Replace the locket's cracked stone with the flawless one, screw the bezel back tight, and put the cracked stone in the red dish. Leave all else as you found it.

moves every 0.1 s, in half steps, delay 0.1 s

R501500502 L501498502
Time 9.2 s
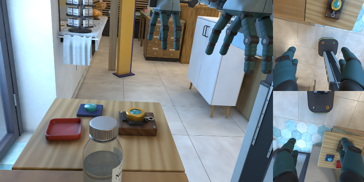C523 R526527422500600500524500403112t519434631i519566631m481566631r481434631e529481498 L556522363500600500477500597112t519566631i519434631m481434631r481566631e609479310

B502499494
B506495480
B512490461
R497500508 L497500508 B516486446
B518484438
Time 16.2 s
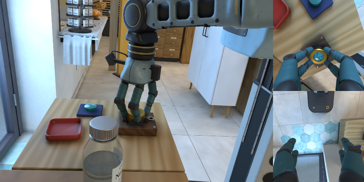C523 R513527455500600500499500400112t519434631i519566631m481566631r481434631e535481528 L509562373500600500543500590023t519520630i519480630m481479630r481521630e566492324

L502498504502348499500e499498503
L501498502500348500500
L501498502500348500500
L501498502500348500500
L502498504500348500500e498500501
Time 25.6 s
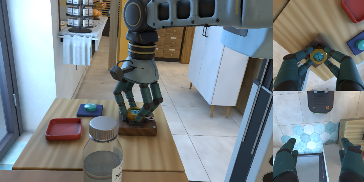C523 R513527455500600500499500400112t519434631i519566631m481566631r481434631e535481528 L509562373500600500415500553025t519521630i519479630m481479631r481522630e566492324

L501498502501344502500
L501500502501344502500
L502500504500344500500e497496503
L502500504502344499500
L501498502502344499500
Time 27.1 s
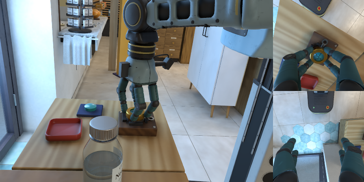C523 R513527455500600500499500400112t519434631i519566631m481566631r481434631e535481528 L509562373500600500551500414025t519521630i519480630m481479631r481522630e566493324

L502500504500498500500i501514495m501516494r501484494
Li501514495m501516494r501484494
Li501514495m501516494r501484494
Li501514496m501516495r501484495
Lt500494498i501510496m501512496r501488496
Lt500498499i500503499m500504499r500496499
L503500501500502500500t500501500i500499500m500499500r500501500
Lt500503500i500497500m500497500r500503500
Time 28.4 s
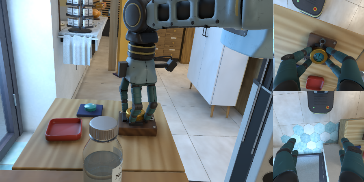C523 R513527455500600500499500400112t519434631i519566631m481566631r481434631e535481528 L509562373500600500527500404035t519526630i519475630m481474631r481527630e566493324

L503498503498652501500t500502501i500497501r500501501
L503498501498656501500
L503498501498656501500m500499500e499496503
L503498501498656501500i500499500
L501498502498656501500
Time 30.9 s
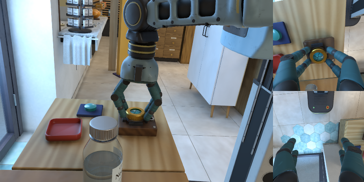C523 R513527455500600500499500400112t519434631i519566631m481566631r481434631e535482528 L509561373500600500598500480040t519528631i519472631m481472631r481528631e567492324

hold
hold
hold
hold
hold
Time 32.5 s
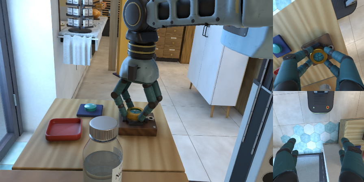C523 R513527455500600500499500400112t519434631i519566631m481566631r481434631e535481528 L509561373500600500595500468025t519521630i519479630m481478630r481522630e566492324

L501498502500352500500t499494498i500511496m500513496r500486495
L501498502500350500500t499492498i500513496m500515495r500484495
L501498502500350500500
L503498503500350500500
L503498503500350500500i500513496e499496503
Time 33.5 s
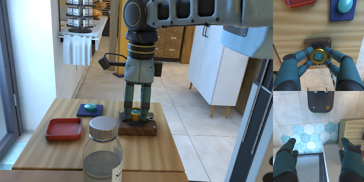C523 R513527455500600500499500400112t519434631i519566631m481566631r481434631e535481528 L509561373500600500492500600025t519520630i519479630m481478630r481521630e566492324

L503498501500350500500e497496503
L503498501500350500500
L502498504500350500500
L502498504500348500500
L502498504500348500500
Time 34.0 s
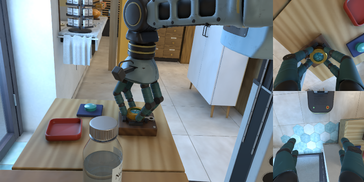C523 R513527455500600500499500400112t519434631i519566631m481566631r481434631e535482528 L509561373500600500412500547025t519520630i519479630m481478630r481521630e567492324

L502498504500348500500
L502498504500350500500e498498501
L502498504500350500500
L502498504500350500500
L501498502500350500500
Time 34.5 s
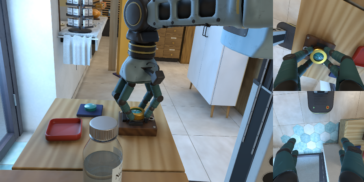C523 R513527455500600500499500400112t519434631i519566631m481566631r481434631e535481528 L509561373500600500413500451025t519521630i519479630m481478630r481521630e567492324

L501498502502350499500e497498503
L501498502502350499500
L501498502502350499500
L501498502500356500500
L503494501500394500500
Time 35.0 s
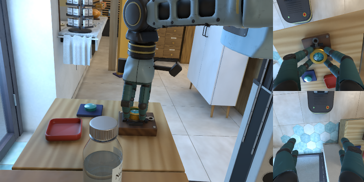C523 R513527455500600500499500400112t519434631i519566631m481566631r481434631e535481528 L509561373500600500494500400025t519521630i519480630m481478630r481521631e566492324

L503490501500438500500
L503480503
L503472503
L503466503t500496499i500508498m500510497r500489497
L503464501
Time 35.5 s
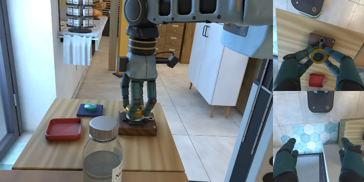C523 R513527455500600500499500400112t519434631i519566631m481566631r481434631e535481528 L509559373500600500531500405025t519521630i519479630m481478630r481521631e567492324

L501472502
hold
hold
hold
hold
L503498525500504500500
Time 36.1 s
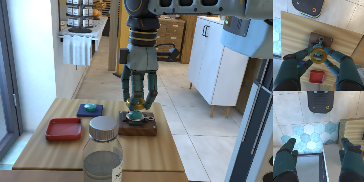C523 R513527455500600500499500400112t519434631i519566631m481566631r481434631e535481528 L509555373500600500531500405025t519521630i519479630m481478630r481522631e567491324

L502498548500508500500
L503498578500512500500e448490530
L501502598500512500500e435484541
L501514607500514500500e428492549
L503530607500514500500i500509497m500511497r500488496e427500553
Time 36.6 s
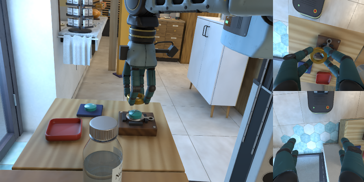C523 R513527455500600500499500400112t519434631i519566631m481566631r481434631e535481528 L509555382500600500526500403025t519521630i519479630m481478630r481522631e561490327

L503550582501514502500t499494498i500511496m500513496r500486495
L503564554501514502500t499493497i500513495m500514495r500484494
L504562527501514502500t499492497i500514495m500515495r500483494
L502554510501514502500
L502538504501514502500
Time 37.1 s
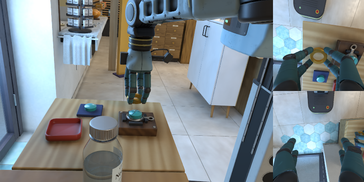C523 R513527455500600500499500400112t519434631i519566631m481566631r481434631e535481528 L508564397500600499517499401024t519520630i519480630m481478630r481521631e551492335

L503526501501514502500
Lt500497499i500508498m500510497r500490497
L503506501
L503502501500502500500r500489497
hold
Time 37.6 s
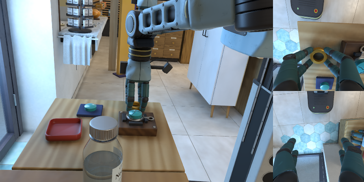C523 R513527455500600500499500400112t519434631i519566631m481566631r481434631e535481528 L509569397500600500509500400025t519521630i519479630m481478630r481522631e550494336

hold
hold
Lt500498500i500504499m500505499r500494499
Lt499500500i500499500m500499500r500499500
Lt500502500i500498500m500498500r500502500
Lt500503500i500497500m500497500r500503500
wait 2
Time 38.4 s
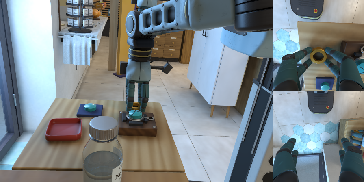C523 R513527455500600500499500400112t519434631i519566631m481566631r481434631e535481528 L509569397500600500509500400031t519524630i519476630m481475631r481524631e550494336

L502488499
L502468499
L500440496500498500500m500501500r500501500
L500416487500496500500i500499500m500501500r500501500
L494412463500494500500t500501500i500498500m500499500r500502500
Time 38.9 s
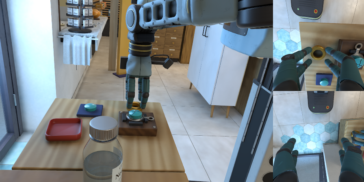C523 R513527455500600500499500400112t519434631i519566631m481566631r481434631e535481528 L508564397500600500509500400032t519524630i519476630m481474631r481525631e551493335

L490426430500492500500t500502501
L484452402500490500500
L482480383499490498500
L482506389499490498500
L487532414497490499500t499501500
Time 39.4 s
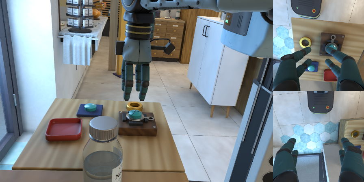C523 R513527455500600500499500400112t519434631i519566631m481566631r481434631e535481528 L506553381500600501515501401036t519526631i519474630m481474631r481527631e559490329

L492546444498490501500
L498548472498490501500
L499536489
Li500499500
hold
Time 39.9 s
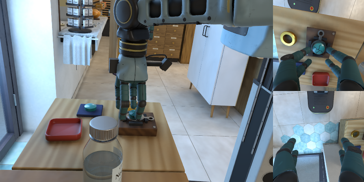C523 R513527455500600500499500400112t519434631i519566631m481566631r481434631e535481528 L504561372500600500520500402037t518527631i519474630m481474631r481527631e564493326

hold
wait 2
Lt500489500i500511500m500510500r500489500
Lt500497500i500504500m500504500r500496500
Lt500497500r500497500
Li500499500m500504500r500495500
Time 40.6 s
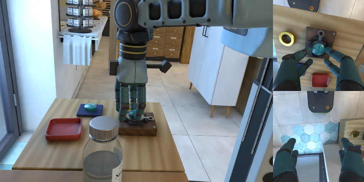C523 R513527455500600500499500400112t519434631i519566631m481566631r481434631e535481528 L504562372500600500521500402029t518522631i519477631m481478631r481521631e564493326

Lr500495500
hold
Lm500499500r500499500
Lt500495499i500506499m500504499r500495499
Lt500492498i500511497m500509497r500491497
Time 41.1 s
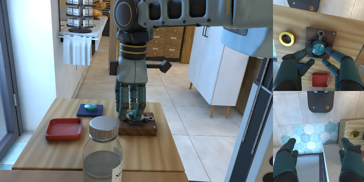C523 R513527455500600500499500400112t519434631i519566631m481566631r481434631e535481528 L504562372500600500521500402030t518523631i519476631m481481631r481517631e564493326

Lt500491497i500514496m500512496r500488495
Re499502498 L500486500r500491496e496490502
L494464501t500491498i500514496m500507498r500494498
L468452493m500503499
L433454482
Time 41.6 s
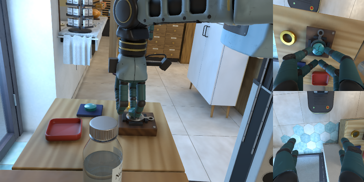C523 R513527455500600500499500400112t519434631i519566631m481566631r481434631e535481528 L503559372500600500521500402026t518521630i519478631m481492627r481506627e564492326

L397466472500502500500
L373480468
L365494465498504501500
L363508464499504503500
L382526468499504503500
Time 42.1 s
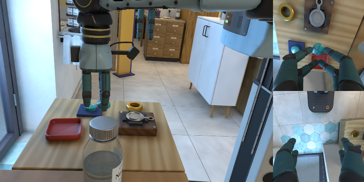C523 R513527455500600500499500400112t519434631i519566631m481566631r481434631e535481528 L483554366501600501519500402026t518521631i519478631m481492627r481506627e553490333

L412544476499504503500
L448546487497504503500
L475534494
hold
hold
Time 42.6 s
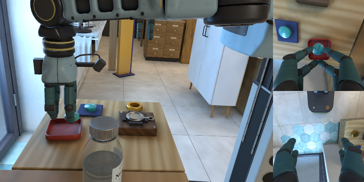C523 R513527455500600500499500400112t519434631i519566631m481566631r481434631e535481528 L468561362501600500517500401026t518521631i519478631m481492627r481506627e542494345

hold
hold
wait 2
L503514501
L504528500
L504538500
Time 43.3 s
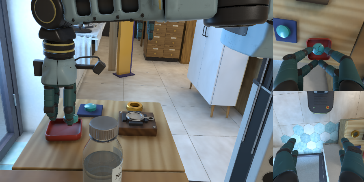C523 R513527455500600500499500400112t519434631i519566631m481566631r481434631e535481528 L468562362500600500517500401026t518521631i519478631m481492627r481506627e542495345

L504534500
L504524500
L503512501
hold
hold
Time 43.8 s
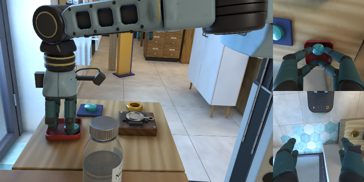C523 R513527455500600500499500400112t519434631i519566631m481566631r481434631e535481528 L468568362500600500517500401026t518521631i519478631m481492627r481506627e542497345

hold
Lt500494498i500511497
Lt500498499i500504499m500501500r500499500
Lt500501500i500499500m500499500r500501500
Lt500503500i500497500m500497500r500503500
Lt500505500i500495500m500495500r500506500
Lm500495500
Li500496500
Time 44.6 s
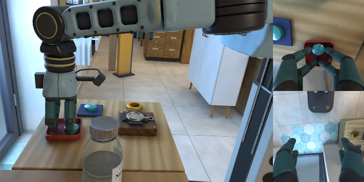C523 R513527455500600500499500400112t519434631i519566631m481566631r481434631e535481528 L468568362500600500517500401031t518524631i519476631m481490627r481509628e542497346

Lt500503500i500495500
L503494501i500494500
L503476503t500504500
L505454511t500504501i500493501e499476498
L512440541500492500500
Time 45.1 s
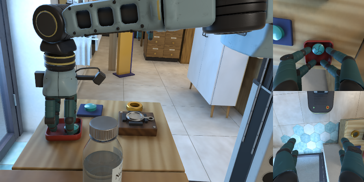C523 R513527455500600500499500400112t519434631i519566631m481566631r481434631e535481528 L468567362500600500517500401038t518527630i519473630m481486628r481512628e542497345

L521440574500486500500t500498501i500500501m500494502r500507502
L529458606500480500500t500497500i500505500m500492502r500510502
L531480620500478500500m500491503r500510503
L529504612502476499500m500493502r500508502
L526518589502476499500i500502500m500495501
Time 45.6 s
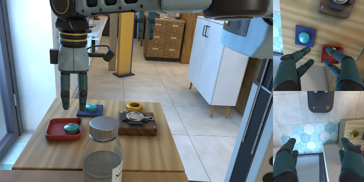C523 R513527455500600500499500400112t519434631i519566631m481566631r481434631e535481528 L472559377499600499527499404036t518526631i519473631m481479630r481521630e542492346

L518520558m500497501
hold
Lr500501500
Lm500499500
hold
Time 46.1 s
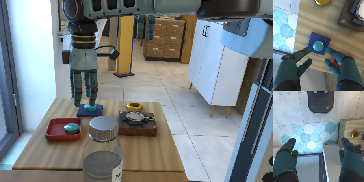C523 R513527455500600500499500400112t519434631i519566631m481566631r481434631e535481528 L474562387500600500535500406035t518526631i519475631m481475631r481525631e540493348

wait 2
L503512501t500502500i500498500m500498500r500503500
L502524504
L502532504
L502530504
L503520501
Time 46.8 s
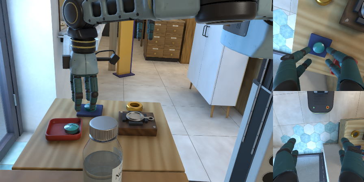C523 R513527455500600500499500400112t519434631i519566631m481566631r481434631e535481528 L474565387500600500535500406038t518527631i519473631m481473631r481527631e539494349

L503512501
hold
hold
hold
Lt500494500i500506500m500506500r500495500
Lt500498500i500502500m500502500r500498500
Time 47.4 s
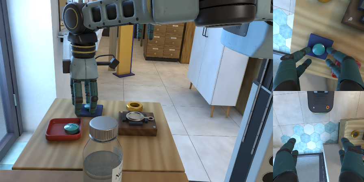C523 R513527455500600500499500400112t519434631i519566631m481566631r481434631e535481528 L474567387500600500535500406038t518528631i519473631m481473631r481527631e539495349

Lt500495499i500507499m500507499r500493499
Lt500492498i500512497m500512497r500488497
Lt500491497i500514496m500514496r500486496
Lt500491498
L503494501t500491498i500513496m500507498r500493498
